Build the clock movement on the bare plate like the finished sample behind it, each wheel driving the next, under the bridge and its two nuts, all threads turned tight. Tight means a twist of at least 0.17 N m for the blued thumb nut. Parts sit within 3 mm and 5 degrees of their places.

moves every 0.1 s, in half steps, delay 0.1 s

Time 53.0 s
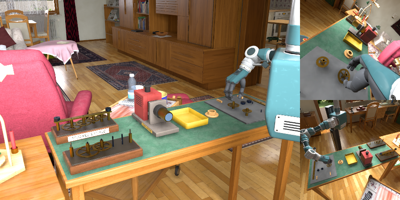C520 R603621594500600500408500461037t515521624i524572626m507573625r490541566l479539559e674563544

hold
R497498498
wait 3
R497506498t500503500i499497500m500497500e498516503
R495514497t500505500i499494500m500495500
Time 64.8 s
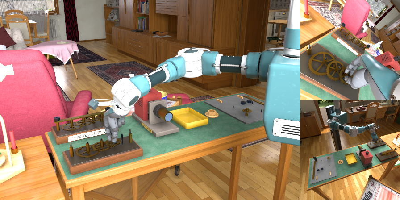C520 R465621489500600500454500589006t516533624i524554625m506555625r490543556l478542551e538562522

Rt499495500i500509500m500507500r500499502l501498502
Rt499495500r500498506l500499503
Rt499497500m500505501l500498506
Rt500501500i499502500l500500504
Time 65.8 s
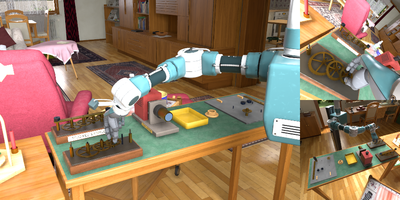C520 R465621489500600500454500589019t515530624i523563625m506564625r490540565l478540558e538562522

R502486497t500491500i500509500m500509500
R501470498l500499501
R500442500
R502416501t500498500
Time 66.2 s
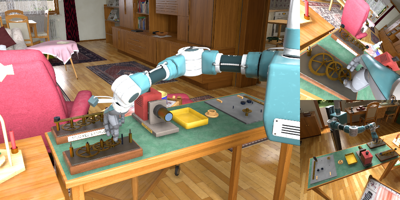C520 R465615489500600500454500589036t515521624i523572625m507572625r490540566l478539560e538559523

R508398503e504448505
R516394508501496498500e514440516
R535400519500490500500
R554414534500484500500
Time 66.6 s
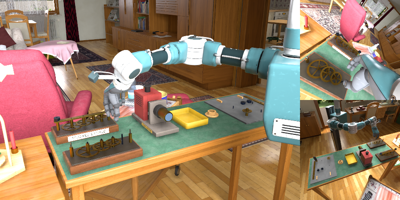C520 R467597490500600500452500588037t515521624i523572625m507573625r490540566l478539560e539550524

R576438547500478500500
R588460555501474498500
R595482559501472498500e587492594
R596494557500470500500e597502591
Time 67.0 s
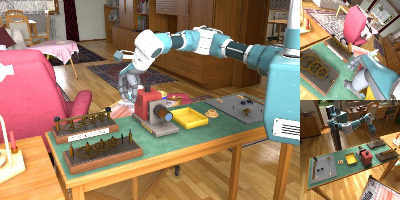C520 R482586500500600500439500580037t515521624i523572625m507573625r490540566l478539560e551544540

R596500557500470500500e605506584
R597502556499472497500
R597500556499472497500
R597500556500472500500
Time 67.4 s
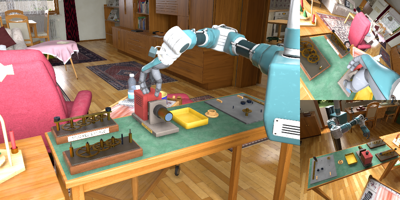C520 R502586512500600500424500566037t515521624i523572625m507573625r490540566l478539560e572545557

R597498556500470500500
R597498556501470498500
R598500554501472498500
R597500553500472500500
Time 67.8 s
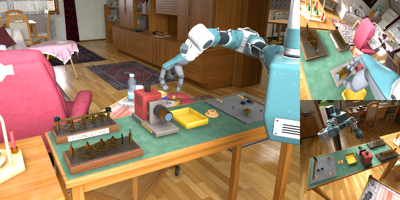C520 R524586526500600501411500546037t515521624i523572625m507573625r490540566l478539560e608551569

R597498553498472499500
R598498554498472499500
R599500552500472500500
R598500551500470500500
